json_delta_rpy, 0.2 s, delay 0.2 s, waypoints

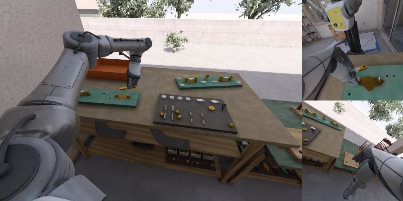R 501 -452 254, 0 0 -100, 100 0 0, 104, tips 9 -10 133, 25 112 135, 7 113 135, -11 113 131. L 585 454 100, -26 23 -94, 70 71 -2, 2, tips 17 -38 123, 19 -64 124, 7 -48 68, -12 -47 60. Base. Head 29 39. Camera 129 42 483, 68 38 -63, 49 -87 0

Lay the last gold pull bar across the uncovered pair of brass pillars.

{"right": {"position": {"x": -0.1, "y": 0.1, "z": 0.1}}, "left": {"position": {"x": -11.3, "y": 33.6, "z": -8.6}, "rotation": {"roll": 0.8, "pitch": 0.7, "yaw": -16.5}, "grip": 0.00, "thumb": {"thumb_x": 1.0, "thumb_y": -11.0, "thumb_z": -4.9}, "index": {"index_x": 1.8, "index_y": 9.9, "index_z": -4.5}, "middle": {"middle_x": 0.0, "middle_y": 0.0, "middle_z": -0.1}, "ring": {"ring_x": 0.0, "ring_y": 0.0, "ring_z": -0.1}}, "head": {"pan": -0.1, "tilt": 0.0}}
